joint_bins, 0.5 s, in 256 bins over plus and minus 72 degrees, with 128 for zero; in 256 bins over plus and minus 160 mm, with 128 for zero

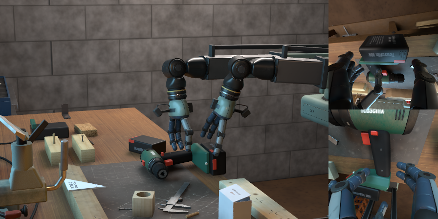R joints -5 92 255 11 -94 91, 708 -60 66, -6 19 -98, 9 -98 -20, 59, tips 0 -39 145, 12 38 146, -12 38 146. L joints -14 94 116 4 -76 -86, 639 5 91, 28 -14 -95, 19 98 -9, 126, tips 0 75 145, 12 -74 147, -12 -74 147. Torso joints 677. Camera 1273 1494 542, -30 -93 -21, -95 31 0

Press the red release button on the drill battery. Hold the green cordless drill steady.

127 126 127 128 131 128 87 128 138 126 128 120 127 128 120 127 128 123 129 128 133 128 255 128 128 128 128 128 128 128 128 128 128
